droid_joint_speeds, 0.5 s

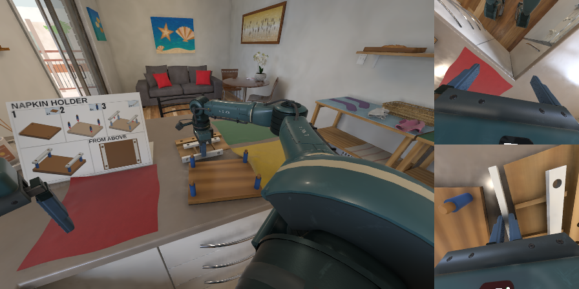R joints 89 64 -92 77 -90 88 -48, 500 -449 933, -1 0 -100, 87 -48 -1, 11. L joints 108 23 -81 109 112 -100 89, 351 39 1104, 0 0 -100, 0 100 0, 110. Torso joints 384. Base. Head -49 33. Camera 88 -68 1333, 55 -64 -54, -76 -65 0

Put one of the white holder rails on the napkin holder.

[0.27, 0.03, 0.13, 0.06, 0.03, 0.40, -0.15, 1.00, 0.00, 0.00, 0.00, 0.00, 0.00, 0.00, 0.00, 0.00, 0.000, 0.000, 0.000, 0.000, 0.00, 0.00]
